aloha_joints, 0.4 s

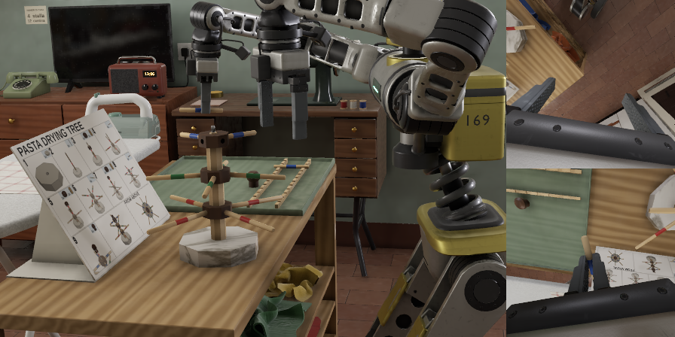R joints 109 48 -91 93 -83 103 -142, 475 -255 1066, 8 -9 -99, -12 99 -10, 9. L joints 6 117 22 115 -53 101 -122, 300 345 1135, 0 0 -100, -42 91 0, 110. Torso joints 380. Base. Camera 301 1658 1391, 4 -97 -24, -100 -3 -4
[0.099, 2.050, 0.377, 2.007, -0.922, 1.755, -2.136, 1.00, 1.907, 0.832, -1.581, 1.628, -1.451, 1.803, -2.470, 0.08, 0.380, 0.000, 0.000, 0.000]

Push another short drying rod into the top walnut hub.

[0.099, 2.049, 0.377, 2.007, -0.923, 1.754, -2.136, 1.00, 2.014, 0.522, -1.626, 1.502, -1.358, 1.800, -2.483, 0.00, 0.380, 0.000, 0.000, 0.000]
